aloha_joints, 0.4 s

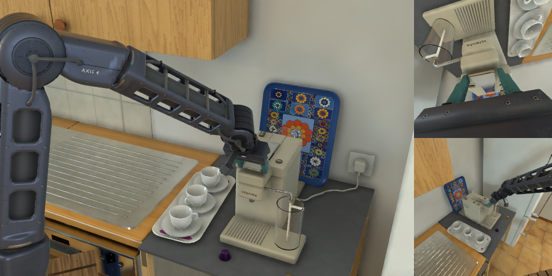R joints -25 7 -15 118 42 32 -67, 766 109 252, 40 40 -82, -71 71 0, 63. Camera 289 -895 921, 29 84 -46, 95 -33 -1
[-0.433, 0.128, -0.269, 2.058, 0.734, 0.564, -1.162, 0.57]

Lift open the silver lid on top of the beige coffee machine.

[-0.432, 0.129, -0.269, 2.059, 0.736, 0.562, -1.165, 0.38]
